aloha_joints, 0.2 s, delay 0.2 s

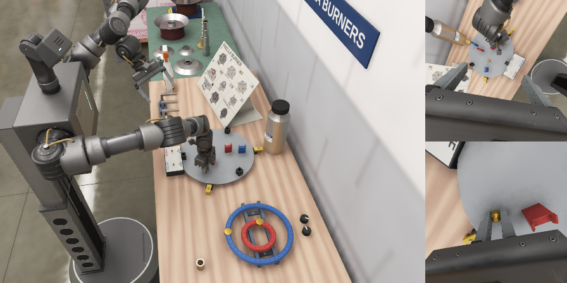R joints 90 -9 -133 62 -51 19 -153, 577 -25 934, 0 -1 -100, 62 78 -1, 18. L joints 127 23 -80 138 -81 10 -47, 419 88 1328, 45 -22 -87, -88 -25 -40, 110. Torso joints 879. Base. Camera 459 -1024 2138, 11 70 -71, 99 -16 -1
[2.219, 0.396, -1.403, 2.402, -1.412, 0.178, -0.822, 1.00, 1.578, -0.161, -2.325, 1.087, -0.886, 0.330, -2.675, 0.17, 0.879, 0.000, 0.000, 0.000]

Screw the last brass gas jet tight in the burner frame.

[2.220, 0.396, -1.402, 2.404, -1.411, 0.179, -0.820, 1.00, 1.491, -0.108, -2.093, 1.029, -1.083, 0.182, -1.908, 0.00, 0.879, 0.000, 0.000, 0.000]
